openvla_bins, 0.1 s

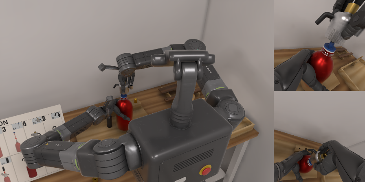R -65 -19 1218, -1 79 61, -4 -61 79, 39, tips 15 22 124, 21 76 125, 4 76 125, -12 69 121, -28 71 109. L -56 100 1312, 80 31 52, 26 59 -76, 96, tips 15 25 115, 21 -109 123, 4 -108 124, -12 -111 119, -28 -106 101. Base. Camera 1002, 1 -79 -61

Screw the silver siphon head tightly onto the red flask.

128 128 128 128 128 128 65 128 128 128 128 128 128 128 128 128 128 128 128 128 128 128 128 128 128 128 128 128 255 128 128 128 128 126 127 128 129 128 128 129 128 128 130 129 128 128 128
